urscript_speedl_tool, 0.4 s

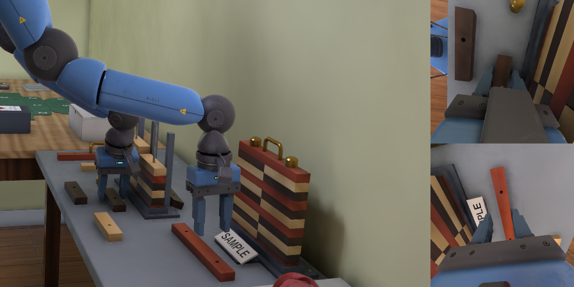R 32 446 1192, 6 100 2, -91 6 -41, 44. L -211 502 1514, -12 95 30, 93 0 38, 42. Base. Camera 520, 2 23 97, 100 -9 0

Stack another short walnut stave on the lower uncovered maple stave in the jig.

speedl(in_tool([0.000, 0.000, 0.000, 0.00, 0.00, 0.00]), a=5) # right
rq_move(136) # right
speedl(in_tool([0.005, 0.001, 0.004, 0.00, -0.57, 0.00]), a=5) # left
rq_move(141) # left
set_base([0.000, 0.000, 0.000])
